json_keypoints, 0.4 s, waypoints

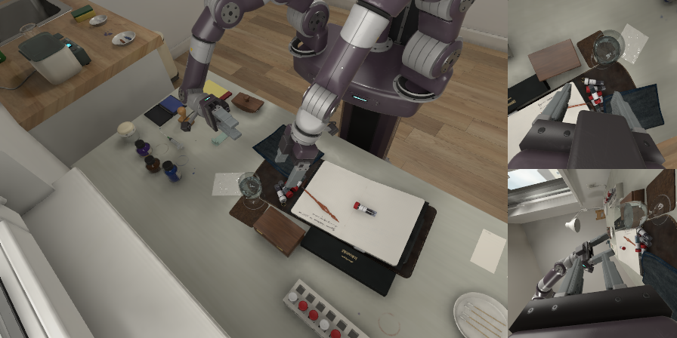R 487 -123 184, 12 99 0, 0 0 -100, 36. L 480 55 132, 34 -19 -92, -52 -85 -1, 76. Camera 803 354 768, -35 -47 -81, -67 73 -14
{"right": {"points": [472.9, -242.3, 184.1, 486.8, -123.1, 211.7, 486.7, -123.2, 155.9]}, "left": {"points": [439.8, 78.3, 242.6, 455.1, 14.1, 131.5, 505.5, 95.8, 132.7]}}

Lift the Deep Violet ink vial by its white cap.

{"right": {"points": [472.2, -242.5, 174.9, 486.7, -123.3, 202.6, 486.5, -123.4, 146.9]}, "left": {"points": [439.8, 78.4, 234.1, 455.1, 14.2, 122.9, 505.5, 95.9, 124.2]}}
